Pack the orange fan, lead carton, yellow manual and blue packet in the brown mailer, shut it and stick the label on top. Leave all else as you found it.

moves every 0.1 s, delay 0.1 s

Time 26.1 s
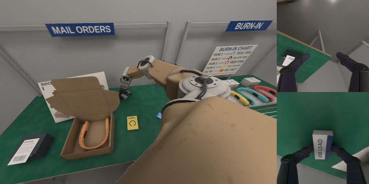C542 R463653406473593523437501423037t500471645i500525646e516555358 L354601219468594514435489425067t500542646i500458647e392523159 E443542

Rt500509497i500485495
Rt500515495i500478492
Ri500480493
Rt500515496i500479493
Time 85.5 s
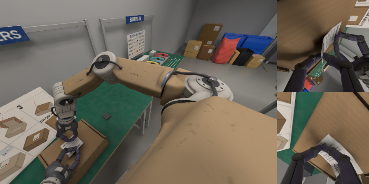C542 R407631299474593473596529506000t500491646i500503645e475540327 L424628287488555583439430537000t500506646i500494646e406587176 E443542

Ri500499500 L500498501t500501500i500499500
L499497501t500503500i500497500
R501503500i500500501 L498497501t500501500i500499500
L498496502t500502500i500498500
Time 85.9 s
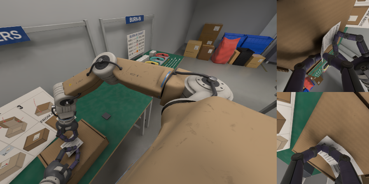C542 R407631299474593473596529506000t500490646i500503644e475541327 L424628287488555583439430537000t500508646i500492646e406587176 E443542

Rt500502499 L498496502t500506500i500494500
L498496501t500511500i500487500
Ri500501501 L499496501t500506500i500490500
L501496499t500508500i500486500
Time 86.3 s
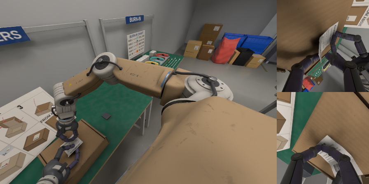C542 R407632299474593473596529506000t500490646i500502644e475541327 L422627288488555583439430537014t500516646i500485646e405586177 E443542

L504496496i500489500
Rt500502499 L510496490
R502503500500500500500 L516494482t500503500
R505503498 L506490475i500502500
